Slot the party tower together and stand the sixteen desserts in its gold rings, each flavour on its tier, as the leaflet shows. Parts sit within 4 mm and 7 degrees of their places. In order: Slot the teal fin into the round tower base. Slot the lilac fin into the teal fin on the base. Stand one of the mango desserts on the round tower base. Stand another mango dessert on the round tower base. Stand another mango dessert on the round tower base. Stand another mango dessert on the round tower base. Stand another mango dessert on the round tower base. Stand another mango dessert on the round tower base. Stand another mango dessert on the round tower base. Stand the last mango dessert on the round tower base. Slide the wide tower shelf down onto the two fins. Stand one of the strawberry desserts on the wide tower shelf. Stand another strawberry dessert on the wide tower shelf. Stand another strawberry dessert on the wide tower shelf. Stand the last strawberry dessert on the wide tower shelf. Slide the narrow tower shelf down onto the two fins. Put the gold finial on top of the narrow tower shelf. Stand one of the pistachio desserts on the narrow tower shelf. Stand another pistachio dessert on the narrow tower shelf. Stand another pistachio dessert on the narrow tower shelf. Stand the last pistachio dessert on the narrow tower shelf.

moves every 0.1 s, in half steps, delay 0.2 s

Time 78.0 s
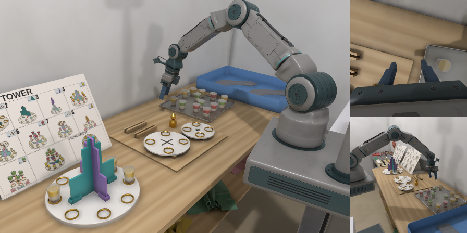C526 R497636593475597508533500594054e565532537

R542522581502506500500
R530528554
R514522525
R505508510
R500500502500502500500
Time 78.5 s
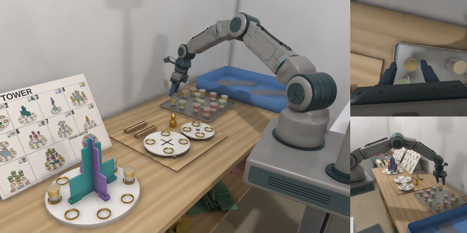C526 R507642613476597509536500593054e570544546

hold
hold
R498516496
R498534494
R498544496
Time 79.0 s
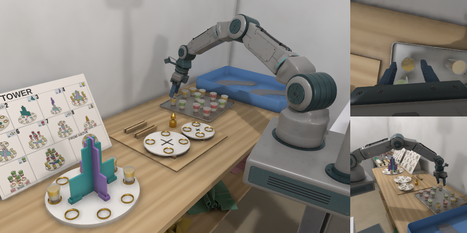C526 R507642614476597510537500593054e571546547

R500536500
R500522500
R500508500
hold
R502498500500500500482
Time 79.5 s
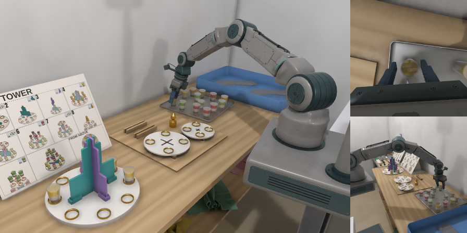C526 R507650613476597509537500593054e569550548

hold
R500500500
hold
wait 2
R498470496500498500495
R491440487500494500500
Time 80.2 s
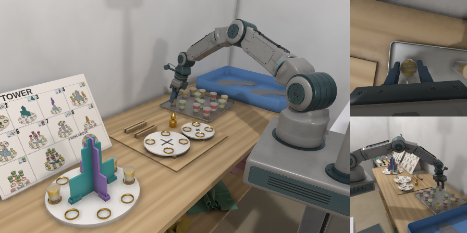C526 R507650613476597509537500593038e569550548

R473424460500490500495
R453438429500488500504
R438450412500488500500
R435458404500486500500
R435462404498486500500
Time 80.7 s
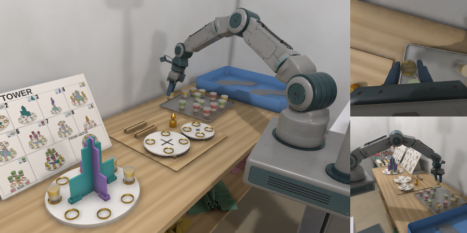C526 R501637604475596508530500595037e569540544

R435462402498486500500
R433462402500488500500
R433462402500488500500
R433464402500486500500e473474460
R435466402500486498500
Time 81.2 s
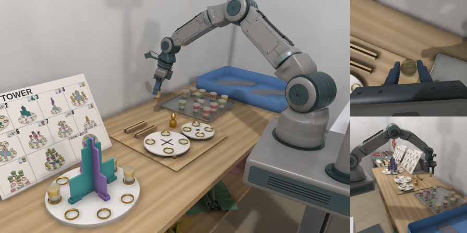C526 R485627579474597505519500598037e562528533

R437468400500486500500
R437472398498486500500
R437476396498486500500
R437480396500488500500
R438484394500486500500
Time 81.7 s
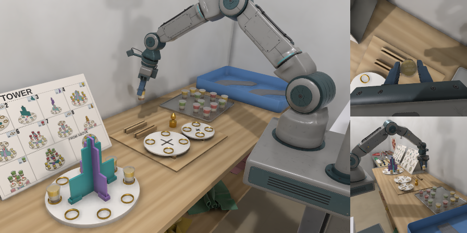C526 R469620554474597502507500600037e555522521

R440486392500486500500
R442490394500486500500
R444496392500486500500
R444500390500486500500
R446504389500486502500
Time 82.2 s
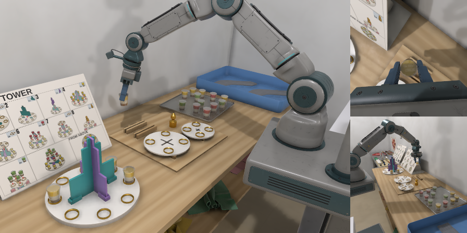C526 R454616528475597499496500600037e546520510

R448508389500486502500
R450514387500486500500
R450516387500486500500
R452520389500488500500
R456522389500488502500
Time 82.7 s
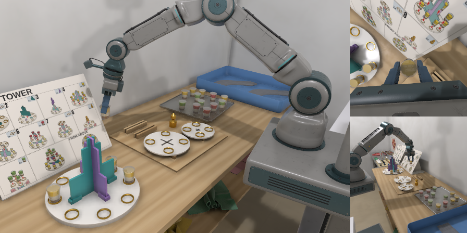C526 R441618500475597496483500599037e536523498

R456524389500486502500
R454524387500486500500
R454526389500488500500
R456530389500488500500
R458536393500488502500
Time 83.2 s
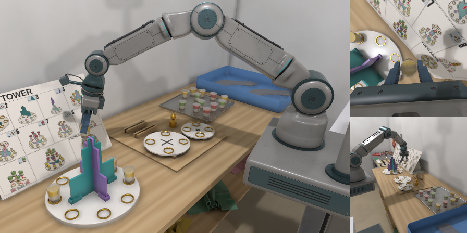C526 R430624471476597493472500596037e526532484

R461550398500486502500
R464564412500484502500
R478570439498486500500
R488560467498488500500
R495536488
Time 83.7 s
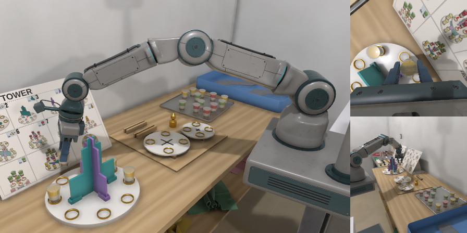C526 R420636447476597491461499592037e517549469

hold
hold
hold
hold
hold
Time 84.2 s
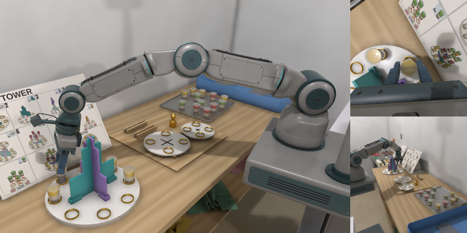C526 R419643444477597489458500591037e515558466

R500510498
R498520498
R498528498
R498524498
R500516500
R500506500
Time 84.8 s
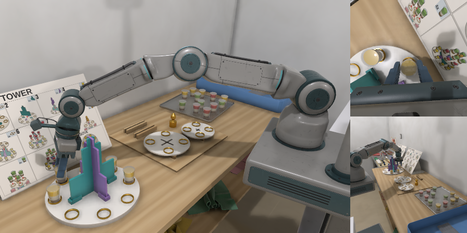C526 R419647444477597489458500591037e514561466

hold
hold
R500504500502500500511
hold
hold
R500498500
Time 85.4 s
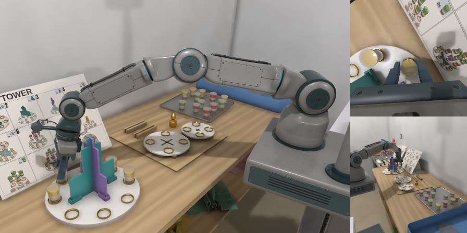C526 R419648444476597489458500591041e514562465

hold
hold
hold
R500468502
R502436506500502498500
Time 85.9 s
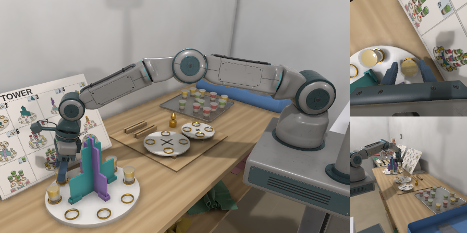C526 R419648444477597489458500591048e514562465

R508408524500506498500
R517410545500510496500
R528434578500514494500
R541466601500516494506e525438566
R556494610500516494500
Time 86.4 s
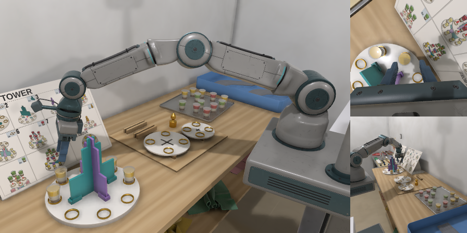C526 R421631449478597491462500592048e517551468

R565502604500514494500
R575504599502512494500
R577506597502510494500
R579504597500510496500
R581504595500510496500
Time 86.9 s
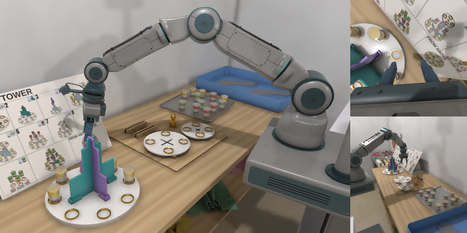C526 R436630475481598494474501596054e525535484

R583504592500508496500
R583506590500506496500
R583506590500506496500
R583504590500506496500
R584504590500506496500
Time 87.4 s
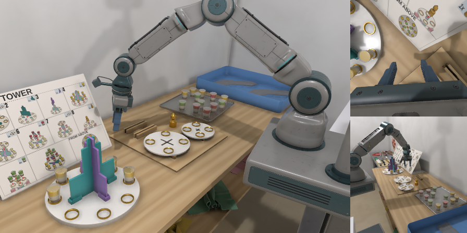C526 R456631499483598495480502598054e536523497

R584504590500506496500
R584506590500506496500
R584504588502508498500
R584506588502508496500
R586504588500508496500
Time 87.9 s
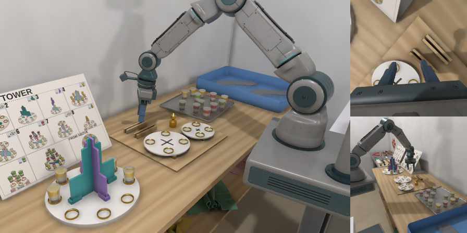C526 R477632521486599495486502599054e548517509

R586504590500508496500
R586504590500510496500e553494544
R584506588500510496500e551498543
R584506588500510496500e551500541
R586506588502508496500e549502537
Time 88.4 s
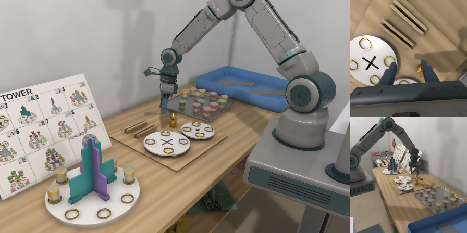C526 R498633544488599497493502600054e561514519

R586504588502508496500
R586506588500510496500
R584506588500510496500
R584506588500510496500
R586504588502508496500
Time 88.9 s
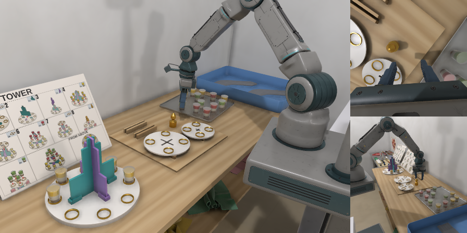C526 R519635566491600498502502600054e574515529

R586504588502508496500
R586504588502508496500
R584504588500510496500
R586506588500510496500
R586506588500510496500
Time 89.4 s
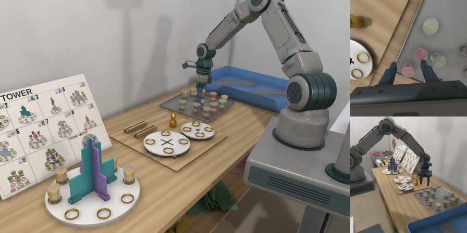C526 R540636588494600499509501600054e584519537

R586506586502510496500
R584504586502508496500
R584504586502508496500
R584506588502508496500
R582510584502510496500
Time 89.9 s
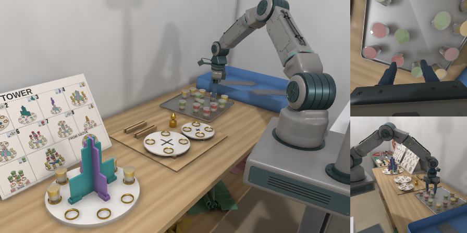C526 R561637610497600499517501599054e594527546

R565520568502508496500
R543528545500506498500
R522522523500504498500
hold
hold
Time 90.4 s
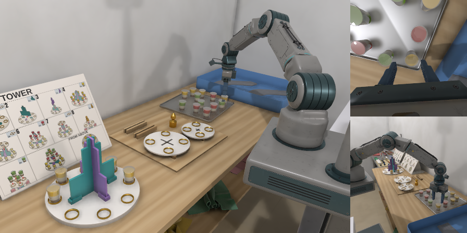C526 R577642627500600499523501597054e600541553

hold
hold
R498516504
R496534506502500502500
R496544504
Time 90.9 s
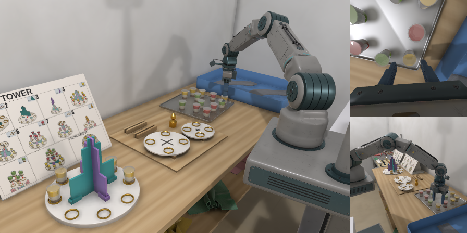C526 R577642628500600500524500597054e600542554

R498536502
R500520500
R500508500
R500500500
R500500498500500500482
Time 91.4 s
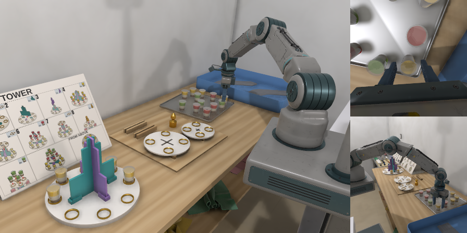C526 R577650629499600501524500597054e599547556

hold
R500500500
hold
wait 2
R498468498500500500495
R495436492
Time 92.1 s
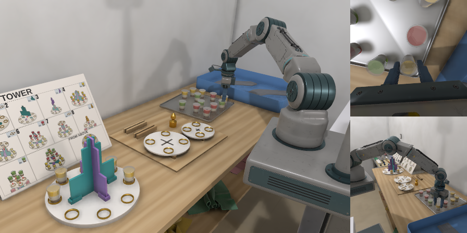C526 R577650629499600501524500597038e599548556

R486408473500500500495
R474410448500500500504
R461422425
R452440409e490410447
R447458397
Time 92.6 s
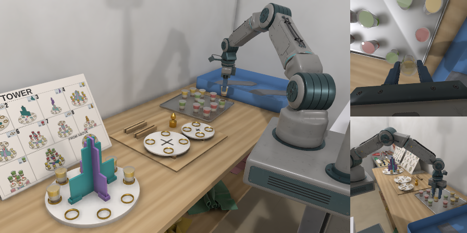C526 R573633622499600501524499597037e599534550

R445468396
R442474394
R442474394
R444474394
R444474392
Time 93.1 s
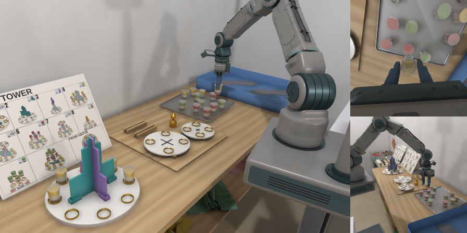C526 R560624596500600501524499597037e595514536

R442476392
R442478394
R444480394
R444480392
R442484392
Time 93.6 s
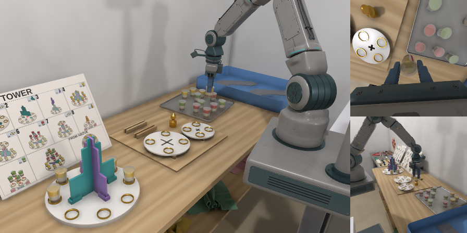C526 R546618569500600501524499597037e589501521

R442486392
R442492392
R442492392
R442496390
R442498392e477492463
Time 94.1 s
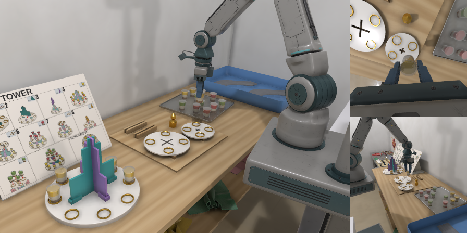C526 R533615542500600501524499597037e583494506

R442502392
R442506392
R442508390
R442512390
R444514392
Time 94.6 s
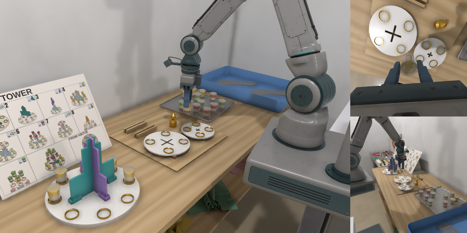C526 R519615515500600501524499597037e576492496

R442516392
R442518392
R444522392
R444526394
R444526394
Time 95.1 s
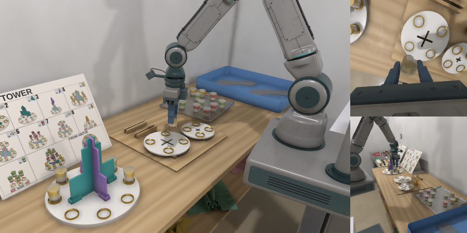C526 R505619487501600501524499597037e564495488

R445528396
R445528396500500502500
R444528394
R444528394e445542454
R444528394
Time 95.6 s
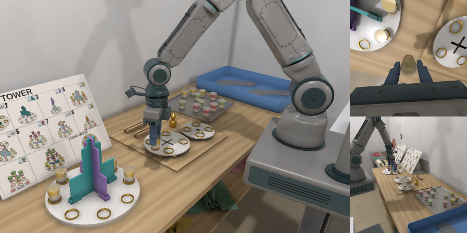C526 R491626461500600501524499597037e550502477

R445530396
R447536395
R451544403
R465552430
R477552461
